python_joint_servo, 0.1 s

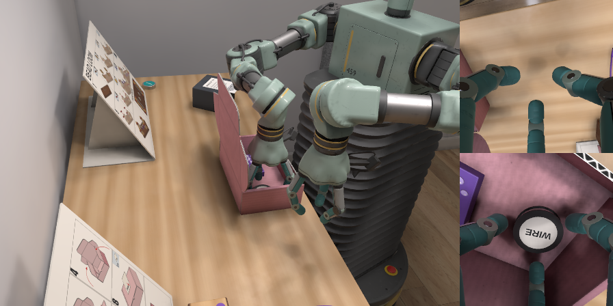R joints 81 -4 -79 72 -144 121 142, 509 95 33, 0 0 -100, 32 95 0, 65, tips 0 -40 146, 35 20 146, -35 21 147. L joints 109 45 -107 91 -110 105 100, 533 288 123, 0 0 -100, 1 100 0, 38, tips 0 27 147, 24 -14 147, -23 -14 147. Torso joints 264. Base. Camera 1026 695 675, -46 -68 -57, -84 54 4
right.servo_j([1.418, -0.062, -1.381, 1.262, -2.509, 2.111, 2.472])
right.gripper.move(0.065)
right.move_thumb(0.000, -0.040, 0.146)
right.move_index(0.035, 0.020, 0.146)
right.move_middle(-0.035, 0.021, 0.147)
left.servo_j([1.903, 0.791, -1.863, 1.592, -1.925, 1.828, 1.750])
left.gripper.move(0.038)
left.move_thumb(0.000, 0.027, 0.147)
left.move_index(0.024, -0.014, 0.147)
left.move_middle(-0.023, -0.014, 0.147)
torso.move(0.264)
base.move(0.000, 0.000, 0.000)

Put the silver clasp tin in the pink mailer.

right.servo_j([1.513, -0.064, -1.364, 1.259, -2.460, 2.176, 2.445])
right.gripper.move(0.066)
right.move_index(0.036, 0.020, 0.146)
